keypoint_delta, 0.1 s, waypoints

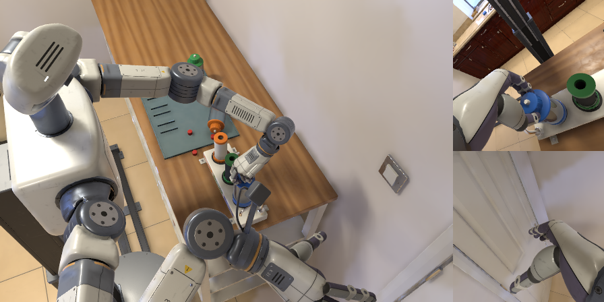R 185 603 217, 81 48 32, 43 -12 -90, 96, tips 15 -12 123, 21 106 124, 4 106 125, -13 107 122, -28 104 102. L 66 1081 688, 1 100 1, 89 -1 45, 34, tips 16 -21 124, 24 -70 126, 6 -70 125, -10 -43 56, -22 -42 51. Base. Camera 1269, 1 81 59, 100 -1 0

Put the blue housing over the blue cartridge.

R499500501501500500501500500 L500499500491500486511500516t501472492i498515496m499513496r500501501l501502502
